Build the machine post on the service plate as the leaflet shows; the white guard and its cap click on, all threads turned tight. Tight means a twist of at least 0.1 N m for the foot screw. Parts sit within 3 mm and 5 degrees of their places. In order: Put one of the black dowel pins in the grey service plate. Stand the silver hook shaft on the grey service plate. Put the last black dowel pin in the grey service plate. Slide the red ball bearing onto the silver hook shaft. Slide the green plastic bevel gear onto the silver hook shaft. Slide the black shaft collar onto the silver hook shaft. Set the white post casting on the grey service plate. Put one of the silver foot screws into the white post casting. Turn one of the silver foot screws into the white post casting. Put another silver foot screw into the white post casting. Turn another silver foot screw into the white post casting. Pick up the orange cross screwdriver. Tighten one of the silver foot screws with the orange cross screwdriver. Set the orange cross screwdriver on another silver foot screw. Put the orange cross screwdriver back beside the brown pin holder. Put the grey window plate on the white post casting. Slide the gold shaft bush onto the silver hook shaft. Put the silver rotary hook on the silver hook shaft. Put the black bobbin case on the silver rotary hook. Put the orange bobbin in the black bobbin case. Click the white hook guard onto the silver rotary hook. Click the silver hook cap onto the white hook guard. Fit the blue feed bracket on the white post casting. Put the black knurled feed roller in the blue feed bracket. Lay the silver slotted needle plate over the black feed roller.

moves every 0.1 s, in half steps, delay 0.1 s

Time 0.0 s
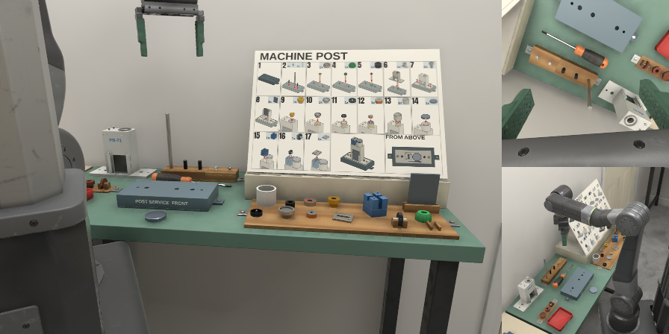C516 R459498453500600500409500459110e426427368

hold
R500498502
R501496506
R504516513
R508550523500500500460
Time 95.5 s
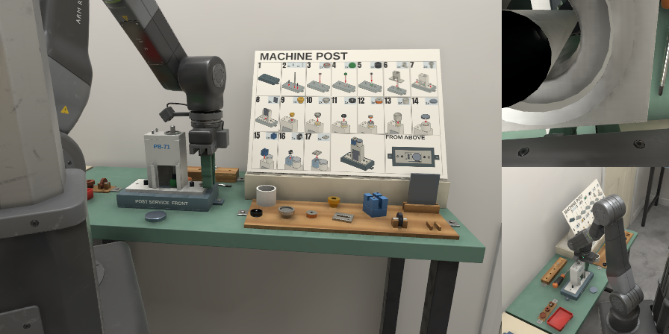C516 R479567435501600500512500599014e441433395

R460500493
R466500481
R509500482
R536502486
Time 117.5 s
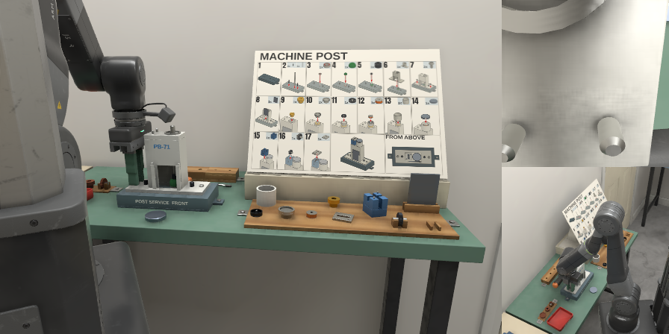C516 R438566438500600500487500401017e424430389

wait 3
R500480500
R500456500
R500430498
R500412500500500500529
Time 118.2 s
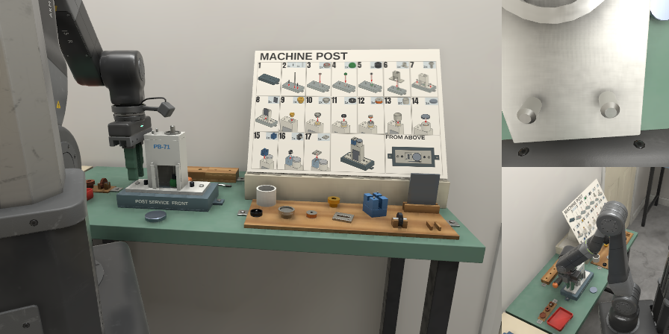C516 R438560438500600500487500401017e424429380

R504400513
R512402533
R521424561
R529452584500502500500
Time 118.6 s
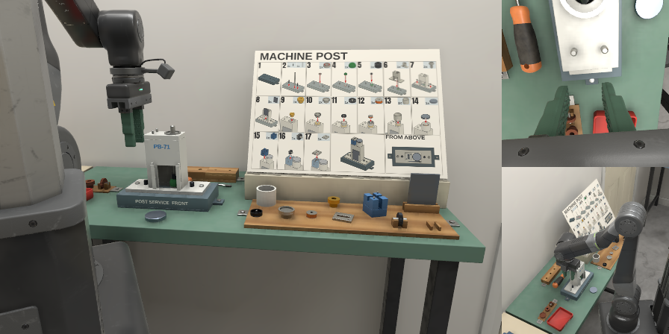C516 R439540443500600500487500401046e425427370

R532494594
R529530586500502500500
R518570556
R508596523
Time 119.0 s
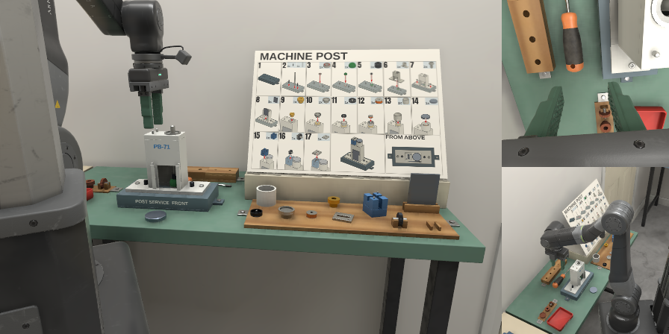C516 R446541461500600500486500401046e426430390

R500602502
R500592498
R500568498
R500544498
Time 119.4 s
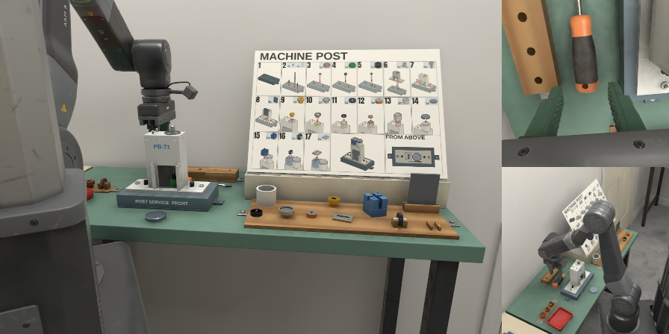C516 R446561463500600500486500401046e427435404

R500522498
hold
hold
hold
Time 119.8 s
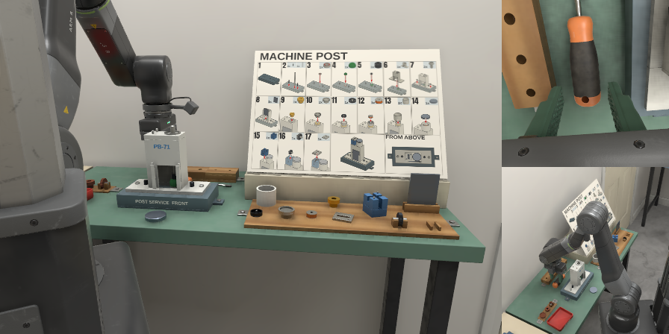C516 R446566463500600500486500401046e427436406

hold
R500514498
R499530496500498500500
R499538496
R500538498
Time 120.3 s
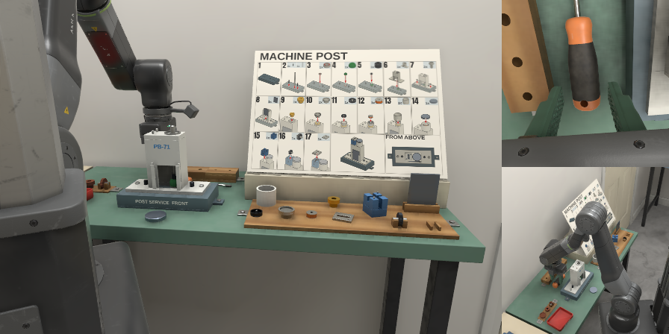C516 R446570462500600500487500401046e428438410

R500530498
R500520498
R500508498
hold
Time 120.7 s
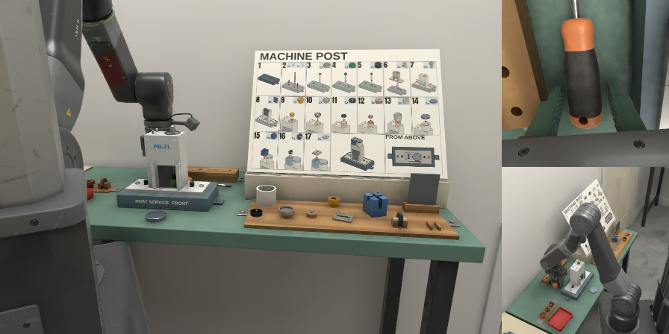C516 R446576462500600500487500401046e428440414

hold
R500500498500500500460
R498500498500500500460
R498498498500500500460
R500498498
R500498498500500500490
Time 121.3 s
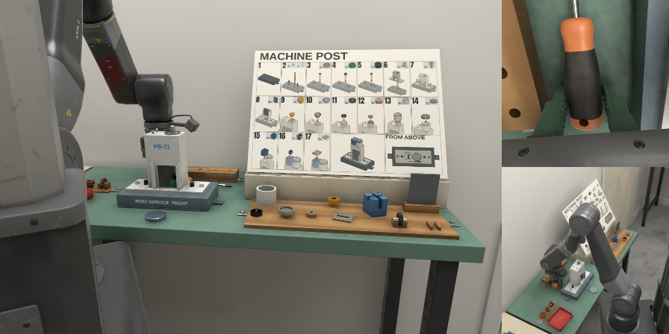C516 R446576462500600500487500401033e428440414

R500498500500500500490
R500498500500500500490
hold
hold
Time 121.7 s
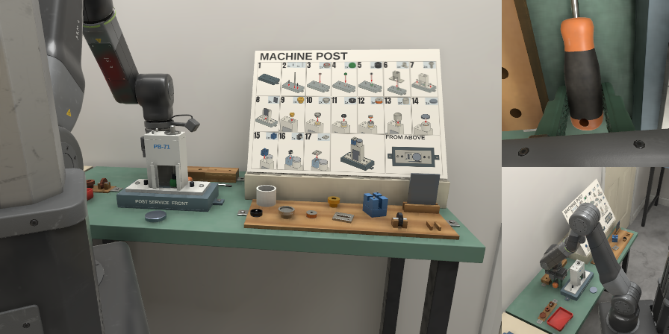C516 R446576462500600500487500401032e428440414

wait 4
R498498498
hold
hold
hold
R500490498500500502500
R498480498501500504500
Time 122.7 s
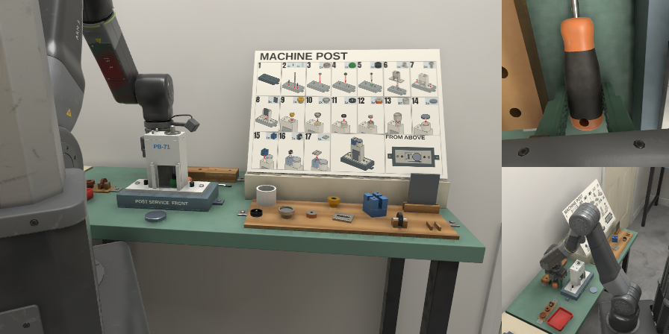C516 R446575462499600500487500401032e428440414

R496466503501504508500
R492454512502508512500
R486446525503518516500
R480442538505528517500
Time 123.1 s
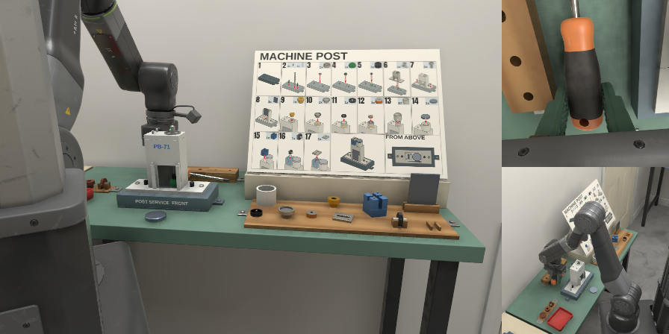C516 R444567465491600502480500402032e429437408

R478444548507536519500
R477446557508542521500
R482454560510550521500
R486460561512556520500
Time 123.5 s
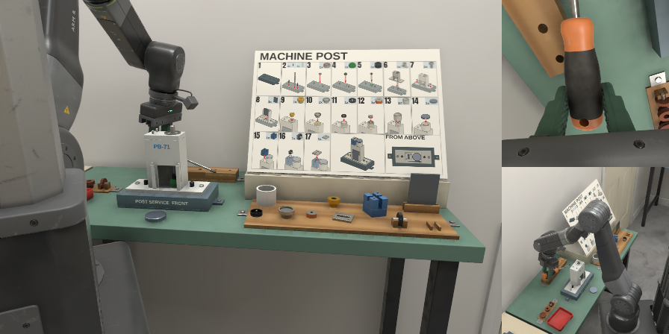C516 R440556477479597512451500413032e430436405

R492464558515560518500
R497468551517560515500
R501470542516562513500
R506474535516562509500
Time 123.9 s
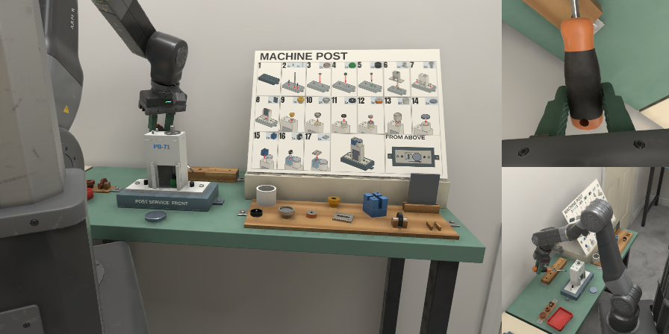C516 R439549489477592533417500444032e430434402

R508478525513560506500
R509484517511558504500
R510490510506554501500
R509496505502550500500
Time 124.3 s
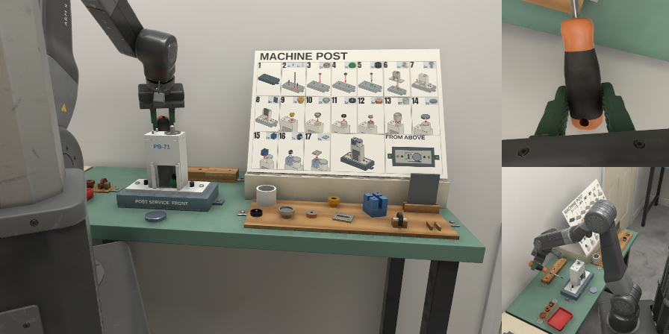C516 R442546493492588547402500483032e427433398

R508498501502544500500
R508498497502536500500
R504498497500524500500
R501498496500516500500
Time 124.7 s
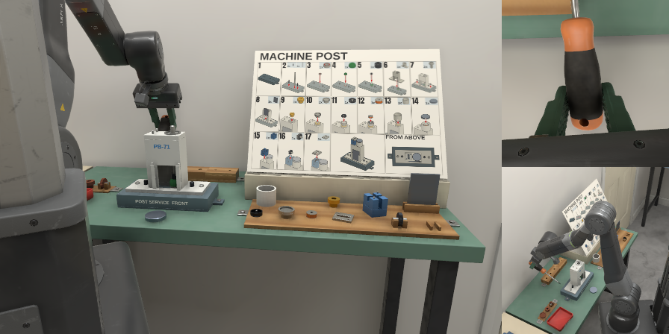C516 R443546493505588548400500509032e425433398

hold
hold
hold
R502506498
R503516495498502502500
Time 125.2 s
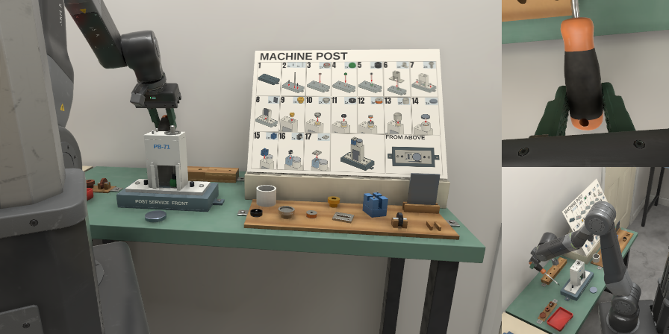C516 R443546493506588548401500512032e425433398

R501526492
R498528490
R497518484
R497506480498500500500
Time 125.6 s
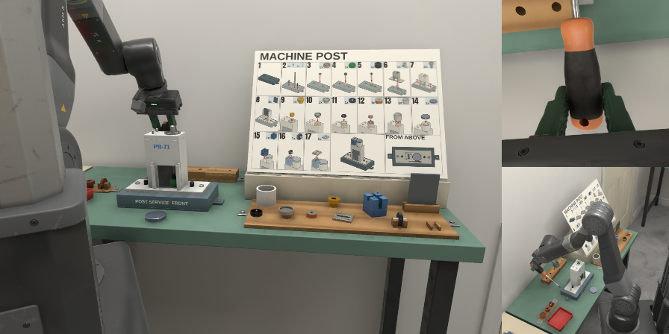C516 R443551492506588547401500513032e425434401

R496492478496500501500
R497482480492500499500
R498476476488500500500
R497472472486498502500
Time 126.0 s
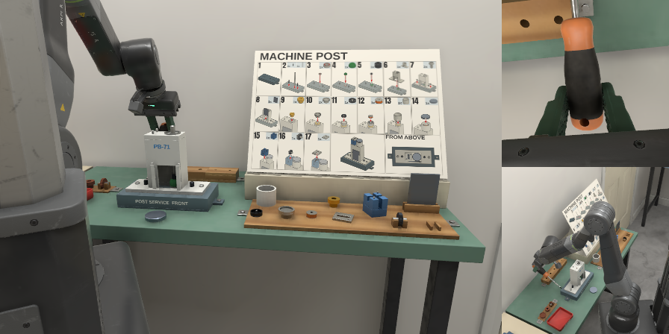C516 R443549488506590544401500513033e425432396

R496468466486498502500
R496468464484500501500
R494468463484502501500
R493468459482502503500
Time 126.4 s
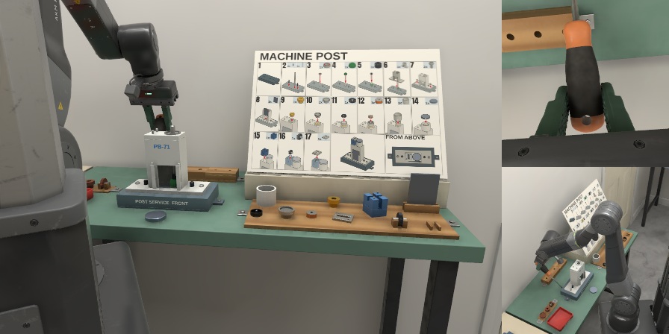C516 R442543481505594535401500513032e425430389

R494470454480500503500
R494474454480500503500
R494476452480500503500
R494478450480500503500
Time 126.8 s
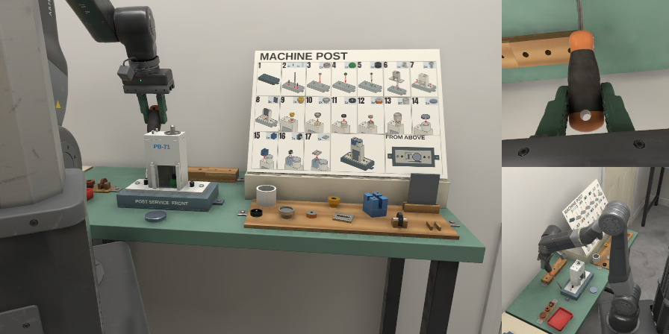C516 R441537473503597524401500513032e425429382

R493482448480500501500
R494484450480500501500
R494488450480500501500
R494490452482500503500
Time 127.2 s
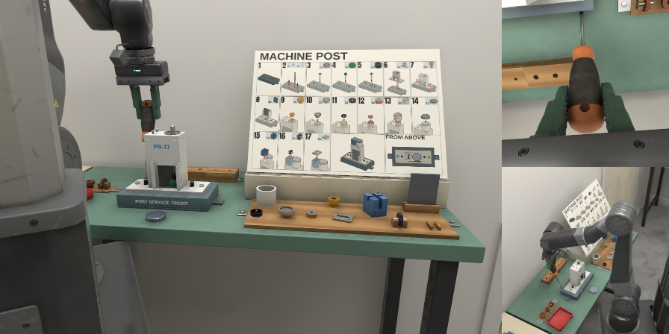C516 R440533463501599512401500513032e425428376

R495492456482500503500
R496496462484500503500
R495498470486500500500
R496498474488500500500
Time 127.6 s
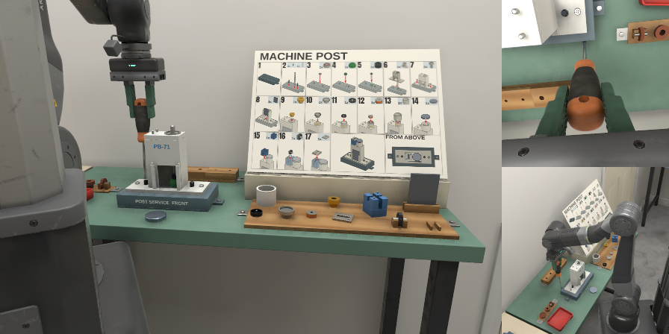C516 R439532454500600503401500513032e425428373

R498494486492500501500
R499490496
hold
hold
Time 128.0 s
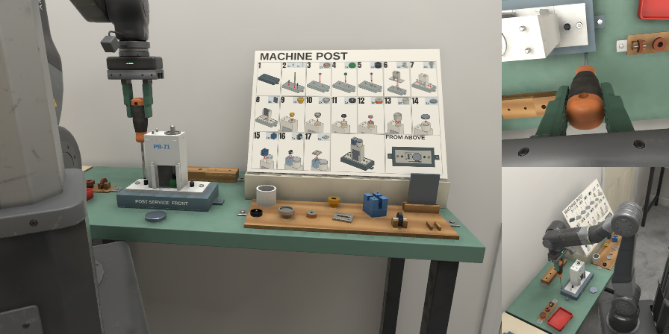C516 R438531452500600499401500513031e425428373

hold
R500478498
R499458494
R499452472
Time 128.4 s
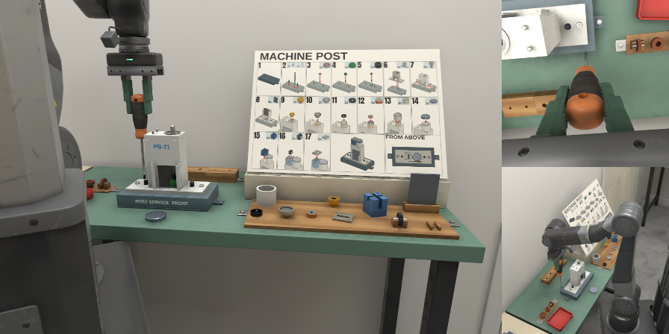C516 R438527452500600498401500513031e425427371

R498458450
R497474444
R499488456
R500498476
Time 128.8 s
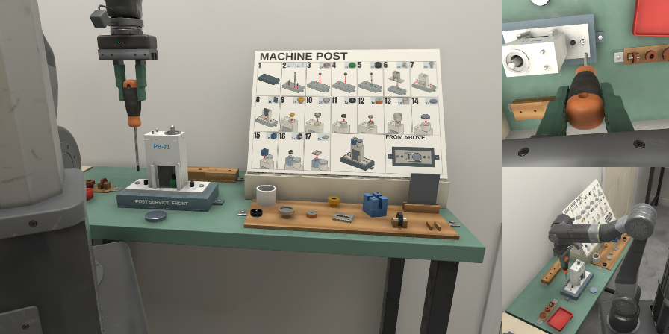C516 R438521442500600499401500513031e426427358

hold
R498500500
R498498500502500500500
hold
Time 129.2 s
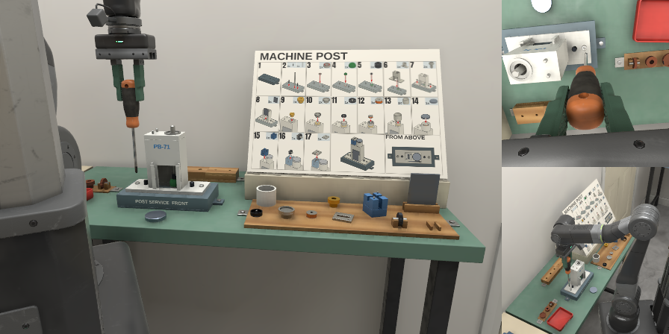C516 R438521441500600499401500513031e426427357

R500500500
R500500500500502500500
R499504496500512500500
R499508492502522500500
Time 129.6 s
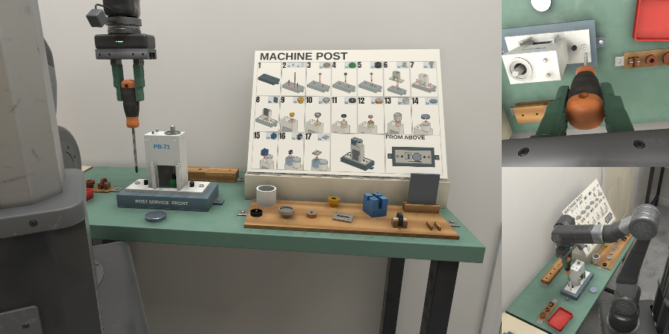C516 R438521441500600499401500516031e426427357

R500510490502534498500
R501512492502540498500
R499514494500532500500
R499514496500522500500
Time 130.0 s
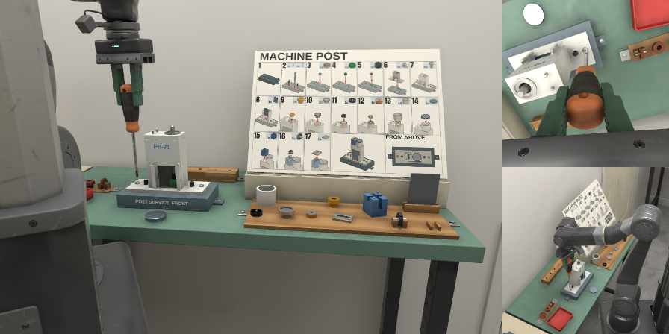C516 R438524439501600500408500540031e426427356

R500512498
R500510498
R500510498
R500512498
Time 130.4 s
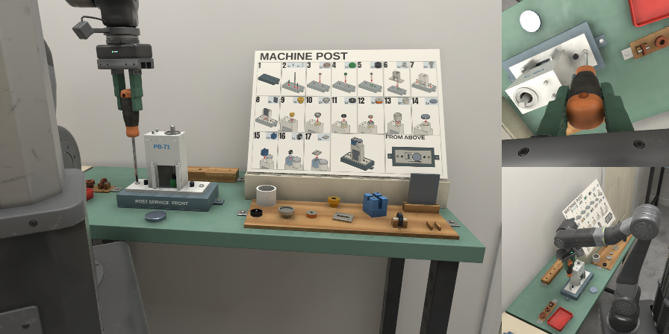C516 R438526439501600501410500544031e426427356

hold
hold
R500508500498518500500
R500506500498538500500
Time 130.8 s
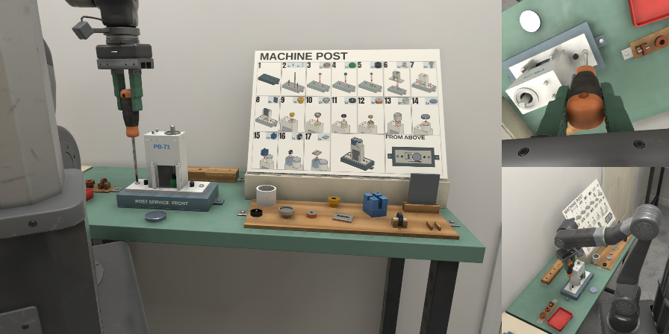C516 R438526439501600501413500549031e426427356

R500506498498554500500
R500504498498562500500
R498504498498566500500
R498504498498568500500
